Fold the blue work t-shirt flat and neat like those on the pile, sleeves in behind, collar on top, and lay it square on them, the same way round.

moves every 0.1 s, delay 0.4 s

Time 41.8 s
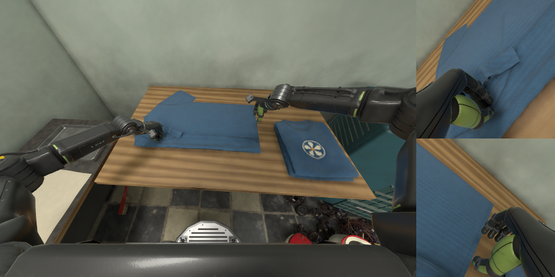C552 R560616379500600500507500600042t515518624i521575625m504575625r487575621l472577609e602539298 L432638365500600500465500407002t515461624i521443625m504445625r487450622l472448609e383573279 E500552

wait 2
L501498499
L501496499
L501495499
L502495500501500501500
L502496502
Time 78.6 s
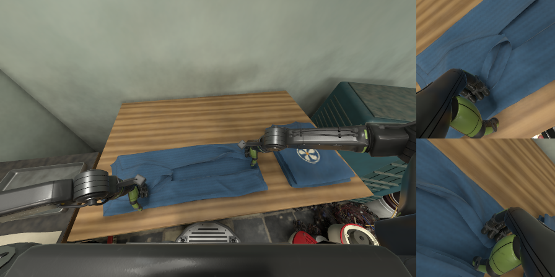C552 R547638331503597474489526596042t515518624i521575626m504575625r488576621l472577609e611550291 L436634286515591461511459409042t515482624i521425626m504424625r487425621l472423609e366558247 E500552

R501483498502495501500 L499487502498509498500
R502480497503493501500 L499485504497511497500
R503480496503490501500 L498482507498512498500
R505480496503488501500 L497480510501511498500
R509479495503485502500e514487480 L497478516503510499500
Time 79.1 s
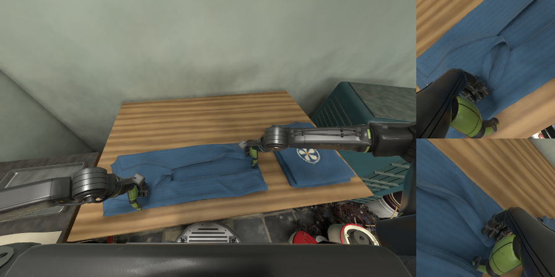C552 R547635331504597475486525596042t515518624i521575626m504575625r488576621l472577609e612549290 L436632287515590460506458409042t515482624i521425626m504424625r487425621l472423609e366557247 E500552

R513478494504483502500 L497476522504510499500
R516479493504483502500 L497474527505510499500
R518481492504483502500 L497474531506510499500
R518483492504482502500 L498476532506510499500
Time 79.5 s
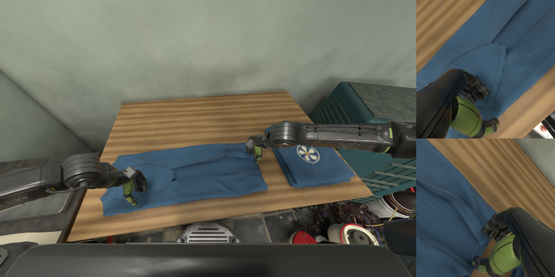C552 R548627330506598480472521594042t515518624i521575626m504575625r488576621l472577609e616546285 L435625290511589456490457410042t515482624i521425626m504424625r487425621l472423609e365554246 E500552

R518484490504481502500 L498478531507509499500
R517486489504482503500 L499480530507508500500
R515488487503483503500 L500482529507507500500e504502516
R514490487503484503500 L501484528507507500500e504500516
